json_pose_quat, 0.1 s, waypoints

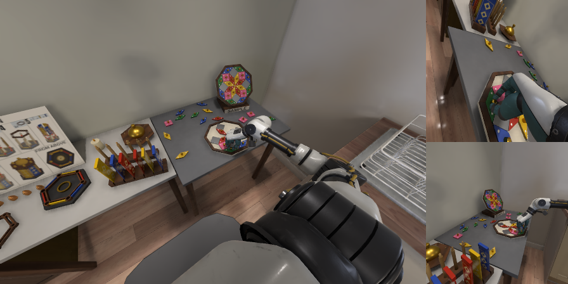R 419 -406 818, 3 2 -100, 78 63 3, 2, tips 15 33 124, 16 56 125, 7 45 63, -10 43 56, -22 42 51. Base. Camera 77 -49 1433, 53 -37 -76, -55 -84 2
{"arm": {"position": [0.419, -0.406, 0.818], "rotation": [0.009, 0.432, 0.902, 0.013], "gripper": 0.002, "thumb": [0.015, 0.033, 0.124], "index": [0.016, 0.056, 0.125], "middle": [0.007, 0.045, 0.063], "ring": [-0.010, 0.043, 0.056], "little": [-0.022, 0.042, 0.051]}, "base": [0.000, 0.000, 0.000]}

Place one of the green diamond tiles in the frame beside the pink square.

{"arm": {"gripper": 0.000, "thumb": [0.015, 0.040, 0.122], "index": [0.017, 0.050, 0.123], "middle": [0.006, 0.045, 0.063], "ring": [-0.010, 0.044, 0.056], "little": [-0.021, 0.042, 0.051]}}
